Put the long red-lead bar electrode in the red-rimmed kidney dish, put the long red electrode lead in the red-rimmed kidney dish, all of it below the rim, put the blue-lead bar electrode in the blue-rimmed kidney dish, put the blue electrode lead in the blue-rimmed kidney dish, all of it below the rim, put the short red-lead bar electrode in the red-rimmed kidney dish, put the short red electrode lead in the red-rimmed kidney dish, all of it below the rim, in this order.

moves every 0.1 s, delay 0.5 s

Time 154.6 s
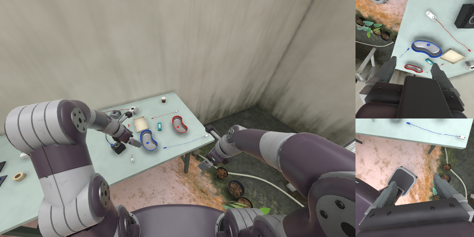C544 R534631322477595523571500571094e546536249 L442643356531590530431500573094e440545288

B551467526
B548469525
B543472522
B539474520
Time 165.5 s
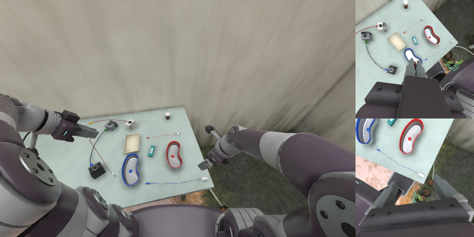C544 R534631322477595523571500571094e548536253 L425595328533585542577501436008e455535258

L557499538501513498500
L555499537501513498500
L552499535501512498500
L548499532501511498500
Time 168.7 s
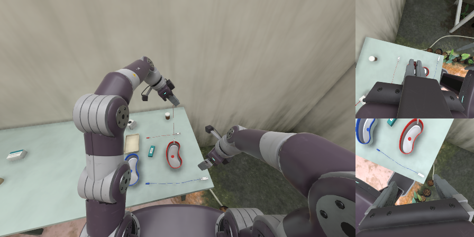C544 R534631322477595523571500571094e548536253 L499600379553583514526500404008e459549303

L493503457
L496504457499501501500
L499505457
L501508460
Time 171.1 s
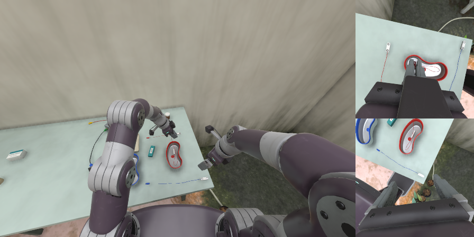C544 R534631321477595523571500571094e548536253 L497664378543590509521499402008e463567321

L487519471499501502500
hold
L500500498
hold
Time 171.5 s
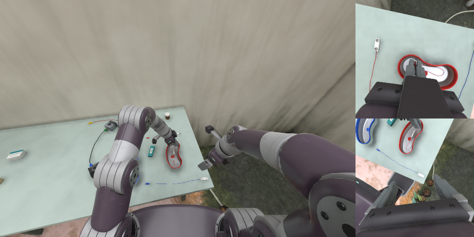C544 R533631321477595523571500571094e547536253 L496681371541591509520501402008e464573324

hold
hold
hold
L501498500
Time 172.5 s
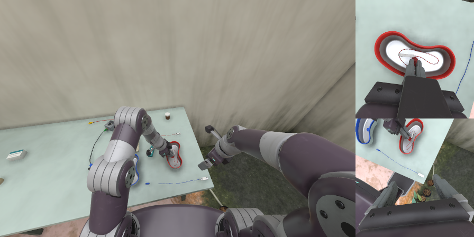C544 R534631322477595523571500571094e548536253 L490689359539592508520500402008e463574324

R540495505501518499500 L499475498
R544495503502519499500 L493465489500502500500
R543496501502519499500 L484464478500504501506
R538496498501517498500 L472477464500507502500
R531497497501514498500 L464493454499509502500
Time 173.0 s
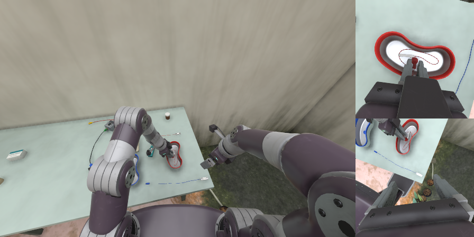C544 R540630323479594526578500563094e547536252 L490688359539592508520500402017e463572323

R518498498501508498500 L460502449499509502500
R507499499 L459504448499508502505
L460505449499506502500
L462509451499504502500
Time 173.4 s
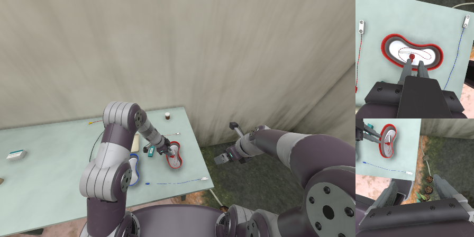C544 R556629325485594532590500543094e545536253 L487676355539592507517501401023e460563316

L470521461499503502500
L479532472
L489535485498501501500
L496530494
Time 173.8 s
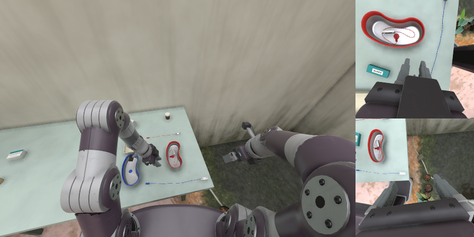C544 R564628324491593534595498532094e545536253 L469675333537593503504501400028e448556306

L499517498
L499505499
hold
hold
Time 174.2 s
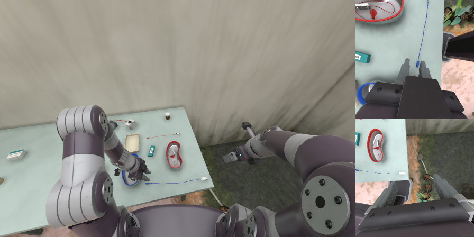C544 R564628324491593534595497532094e545536254 L459683320537593501501501400028e441561307

hold
hold
L501500499
L503502498
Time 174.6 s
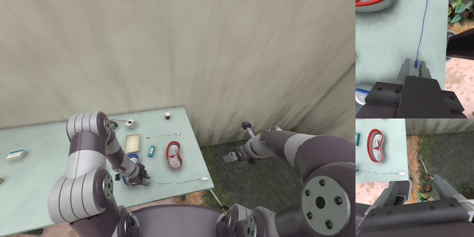C544 R564628324491594534595497532094e545536253 L458691318536593500500500400028e439568310

L504503497
L505502497
L504502497
L502504498
L500505499
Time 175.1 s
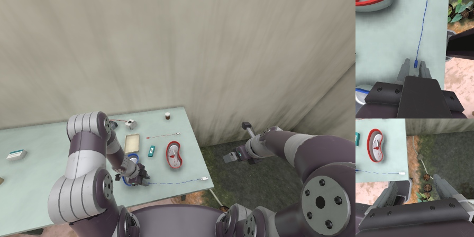C544 R564628324491594534595497532094e545536253 L458691318536593500501500400028e439568310

L500505500
L500505499
L500505499
L500499500
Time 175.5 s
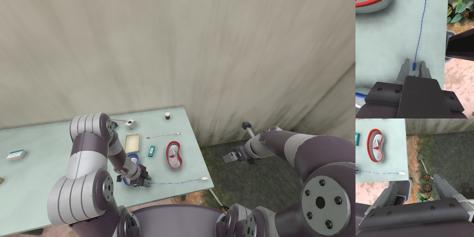C544 R564628324491594534595497532094e545536253 L460692317536593500501500400028e440569310

hold
hold
hold
hold
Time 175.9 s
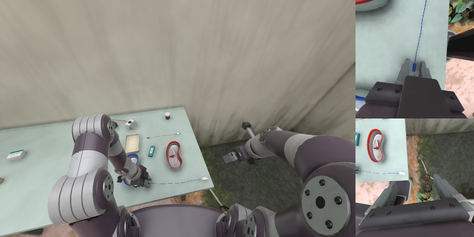C544 R564628324491593534595497532094e545536254 L460694317536593500501500400028e440572311

hold
L500500499501500500472
hold
hold
hold
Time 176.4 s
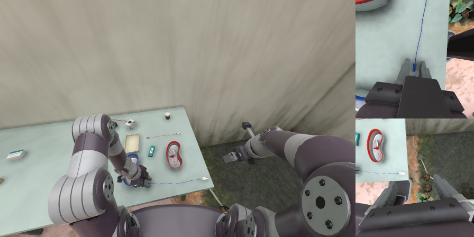C544 R564628324491594534595497532094e545536253 L460694317536593500501500400028e440571311

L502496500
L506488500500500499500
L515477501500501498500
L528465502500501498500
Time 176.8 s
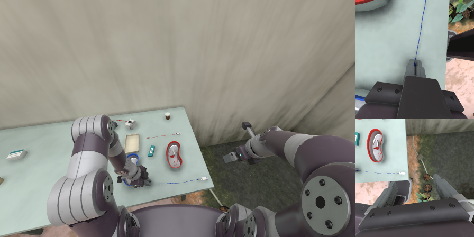C544 R564628324491593534595497532094e545536253 L460694317536593501501501400008e440571310

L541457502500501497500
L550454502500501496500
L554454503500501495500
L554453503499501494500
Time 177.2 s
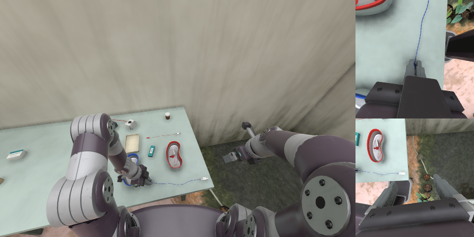C544 R564628324491594534595497532094e545536253 L462691317537593501501501400008e441569309

L554453503499502494500
L554453503499502495500
L554453502500501495500
L554453502500501494500
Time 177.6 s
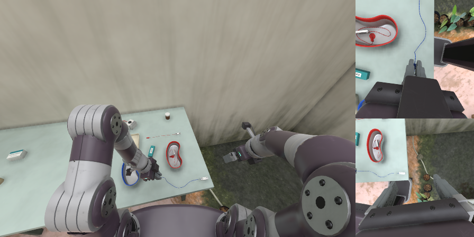C544 R564628324491594534595497532094e545536253 L479673318539592501500501400008e453555302

L554452503499501494500
L553452503499502495500
L551452503499502495500
L546454502499501495500
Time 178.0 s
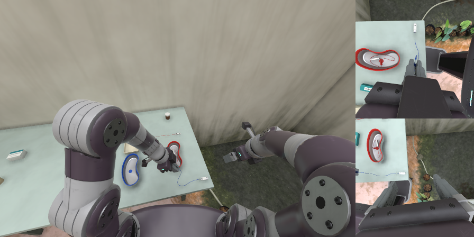C544 R564628324491594534595497532094e545536253 L501654320544590500498501400008e463543289

L535456502500501496500
L519458501500501496500
L503460502
L492461503500501497500
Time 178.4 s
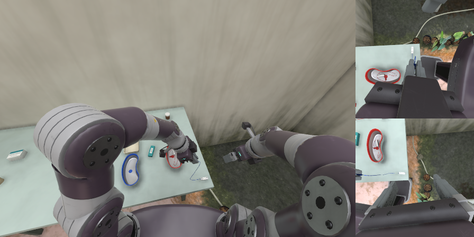C544 R564628324491594534595497532094e544536253 L523635322549587499496501400008e466539279

L484462504500499497500
L477463505500497498500
L471467506500494499500
L466475507500492500500
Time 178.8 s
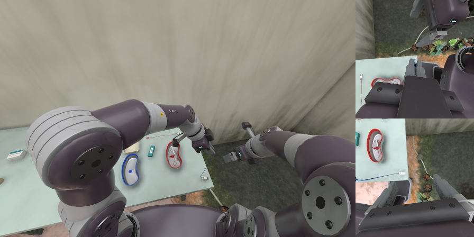C544 R564628324491593534595497532094e544536253 L535615323553585498495501400008e465538274

L460486509499490501500
L454494511499489501500
L448499513500489502500
L442501514500488502500
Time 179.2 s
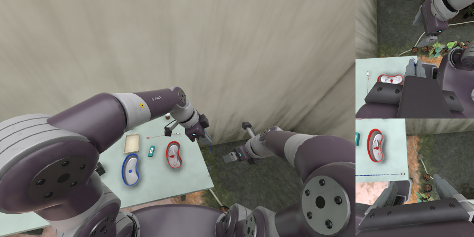C544 R564628324491593534595497532094e544536253 L528601325556583500498501400008e460536270

L437501515500487502500
L435501516500486502500
L433501516500485502500
L433501516500485502500
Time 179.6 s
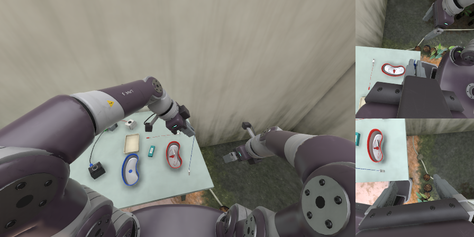C544 R564628324491593534595497532094e544536253 L510596329556582507513500401008e454535262

L434501516500486503500
L435501516499486503500
L438501516499487502500
L443501515500488501500
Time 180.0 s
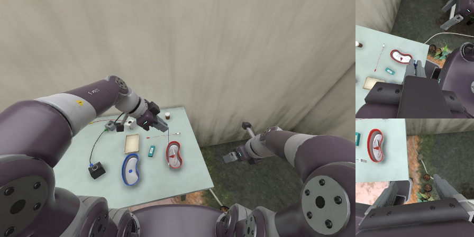C544 R564628324491593534595497532094e545536253 L485596335553583518531500405008e453535258

L449501513500489501500
L455501511500490502500
L461501509500491502500
L467501508500492501500
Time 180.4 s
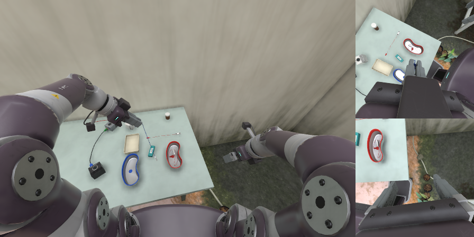C544 R564628324491593534595497532094e545536253 L457595341547584527550500413008e453535261

L472501507500494501500
L478501506500495501500
L485500504500496500500
L491500502
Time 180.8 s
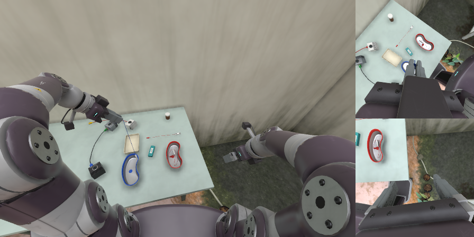C544 R564628324491593534595497532094e545536253 L437595346542584534562500421008e448536268

L495500500
L498499500500499501500
L500499500
hold
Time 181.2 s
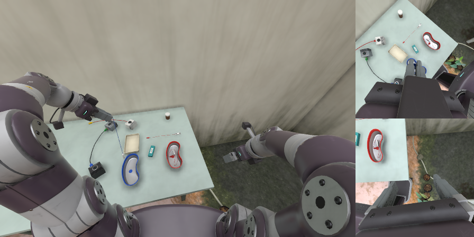C544 R564628324491593534595497532094e545536253 L426596349539585537568500427008e444537272

hold
hold
hold
L500512499499501500500
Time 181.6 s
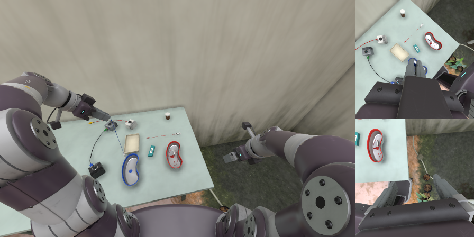C544 R564628324491593534595497532094e545536253 L424596350538585537570501428008e443537273

L500524500
L500529500499500501500
L499526497499500502500
L498518486
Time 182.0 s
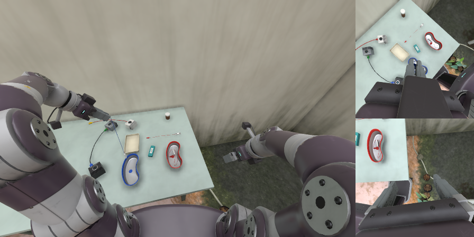C544 R564628324491593534595497532094e545536253 L424596350538585537570501428008e443537273

L497509474
L497503464
L498502459
L500503456
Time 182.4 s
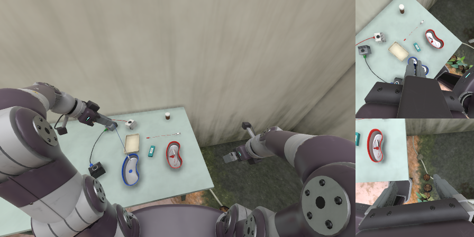C544 R564628324491594534595497532094e545536253 L424606350538585536569500427008e442538275

L503505456
L505506457
L507508461498501501500
L506521474
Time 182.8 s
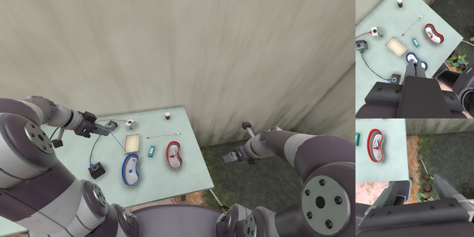C544 R564628324491594534595497532094e545536253 L423610338537585536569501428008e444537270

L504536489497502501500
L502545500497502502500
L502546505
L512541507499500502500
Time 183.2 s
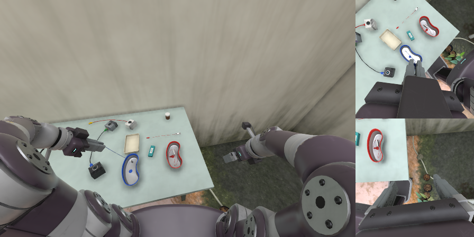C544 R564628324491594534595497532094e545536253 L425612321537585537569501428008e451536261

L521534509499500502500
L516526520500500502500
L503521532500500502500
L488521540
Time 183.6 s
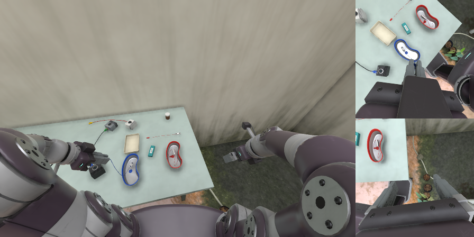C544 R564628324491593534595497532094e545536253 L426627317537587533567500426008e449536262

L479524542500500501500
L476528543
L478532542500500501500
L487537538500500502500
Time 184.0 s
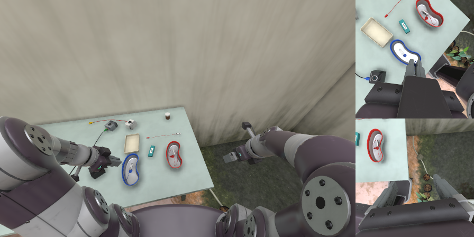C544 R564628324491593535595497532094e544536254 L432642323535588531566500425008e443538270

L498541532500500503500
L511542519
L519540504500500502500
L519535490500501502500
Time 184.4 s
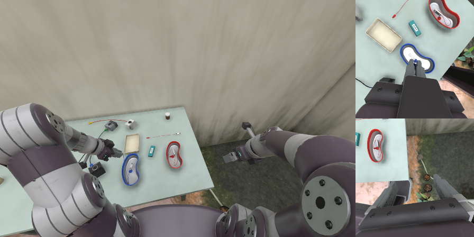C544 R565628324491593534595497532094e545536253 L424653340535589529565499424008e432545287

L513532478500501502500
L503531465500500502500
L495529458499500502500
L495518470
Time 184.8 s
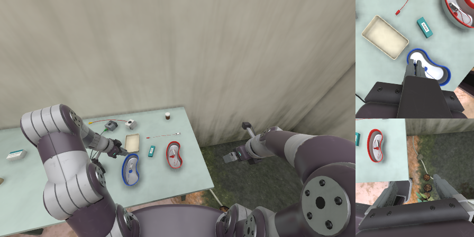C544 R565628324491594534595497532094e545536253 L425671350533591527565499424008e425558303

L498506488
hold
hold
hold
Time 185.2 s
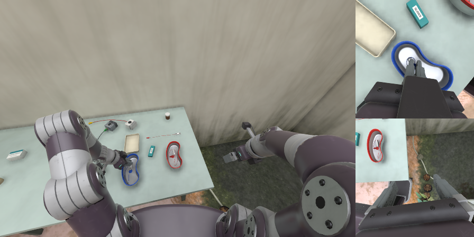C544 R564628324491594534595497532094e545536253 L429685340531591526564501423008e423566307

hold
L500499500500500500510
L500499500500500500509
hold
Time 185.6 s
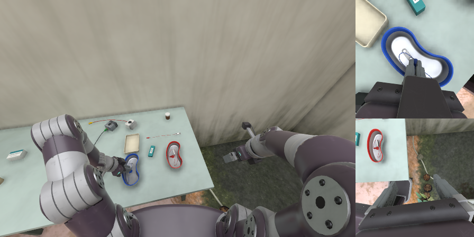C544 R564628324491594534595497532094e545536253 L428688335530592526564500423008e420568305

hold
L501493499
L501483499
L502472503500501499500
L504463511501503498500
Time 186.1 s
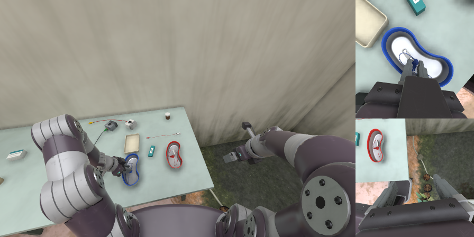C544 R564628324491594534595497532094e545536253 L428688335530592525564500423017e420568306

L508467524501506497504
L513481540501509495500
L515494552501510493500
L516500556501511493500
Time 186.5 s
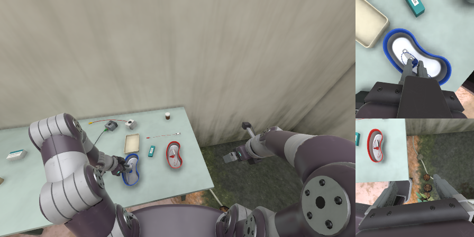C544 R565628324491594534595497532094e545536253 L428685335530592526564500423017e421565304

L517501556501511495505
L517500555502511497500
L517500555502511499500
L517501555502510500500
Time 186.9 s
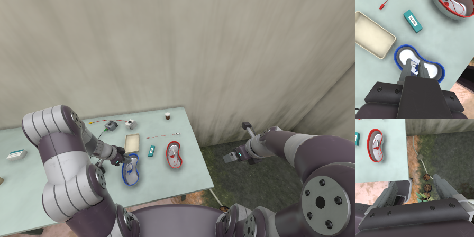C544 R564628324491593535595497532094e545536254 L430673345536590524558499418021e425559305

L517503554502509502500
L516506552503508503500
L514515543503507503503
L510527530503505502500
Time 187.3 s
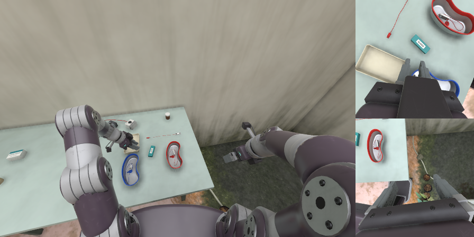C544 R564628324491593534595497532094e545536253 L438674371546587517542496409026e429572321

L505532517
L502529507
L501520502
L500510500
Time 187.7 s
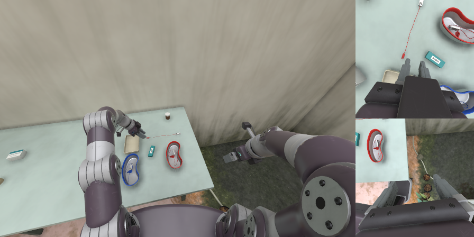C544 R564628324491593534595497532094e545536253 L443675391545588512530497405026e433584329

L500502499501500501500
hold
hold
L499500500
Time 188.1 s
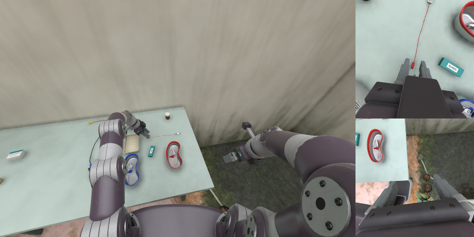C544 R564628324491594534595497532094e545536252 L446687399544589511526499403029e434600335

L498502500
L498504500
L499504500
L500505499
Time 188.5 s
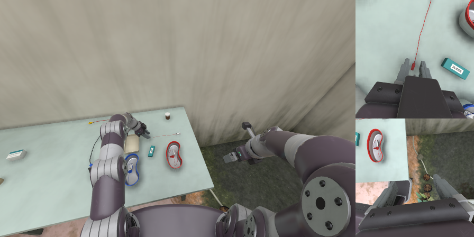C544 R564628324491594534595497532094e545536253 L446690399543589512526500403029e434602335

L500504499
L500505499
L500505499
L500505499
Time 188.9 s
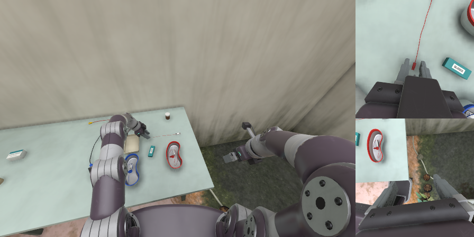C544 R564628324491594534595497532094e545536253 L445691400543589512526501403029e434603335

L500505499
L500499499
hold
hold
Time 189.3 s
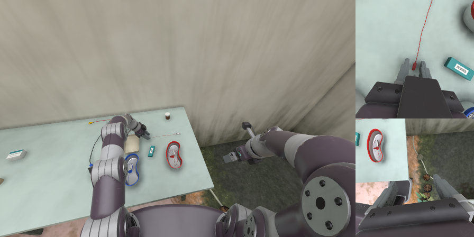C544 R564628324491594534595497532094e545536253 L445694400543589512526501403029e434606336

hold
hold
hold
L500499499500500500471
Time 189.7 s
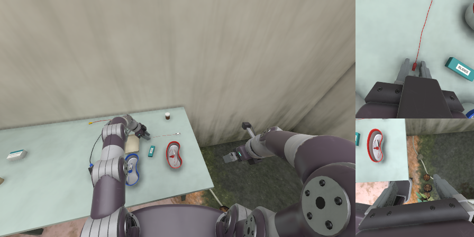C544 R564628324491593534595497532094e545536253 L445694400543589512526500403029e434607336

hold
hold
hold
L501498499
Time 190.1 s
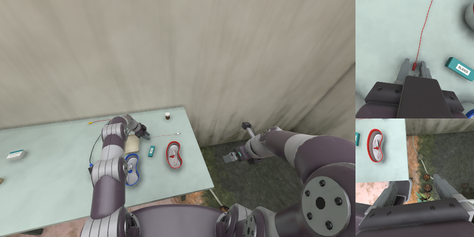C544 R564628324491594534595497532094e545536253 L445694400543589512526501403029e434606336

L505491500
L511482501500499499500
L524470502500498498500
L538460504500497497500
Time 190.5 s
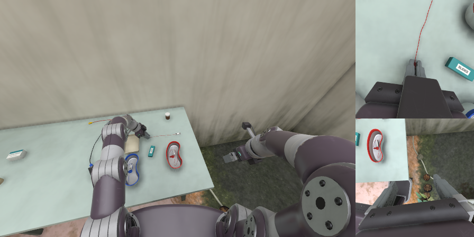C544 R564628324491594534595497532094e545536253 L445694400543589512526500403008e434606336

L549455506501497497500
L554455507501497496500
L556455507501497496500
L555455506501497496500
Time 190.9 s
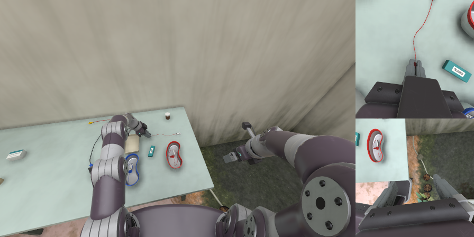C544 R564628324491594534595497532094e545536253 L448689400544589513527500404008e435603335

L555454507501497496500
L553455507501497495500
L544457505501497496500
L532458502501497497500
